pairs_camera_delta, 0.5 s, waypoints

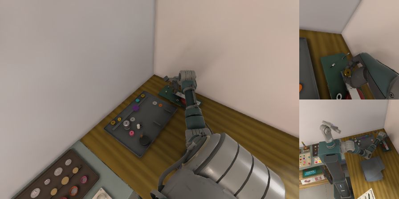R 168 -64 896, -1 66 75, -3 -75 66, 19, tips 15 28 124, 24 62 125, 7 62 124, -10 43 55, -22 42 50. Base. Head -46 48. Camera 682, 0 -67 -75

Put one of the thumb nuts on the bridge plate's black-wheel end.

position x=+1 y=+1 z=+0 rotation rx=-0.4 ry=+39.8 rz=+44.5 grip=-15 thumb thumb_x=+2 thumb_y=+14 thumb_z=-4 index index_x=-2 index_y=-8 index_z=-2 middle middle_x=+0 middle_y=-8 middle_z=-3 ring ring_x=+0 ring_y=+0 ring_z=+0 little little_x=+0 little_y=+0 little_z=+0 | base forward=+0 left=+0 turn_left=+0.0
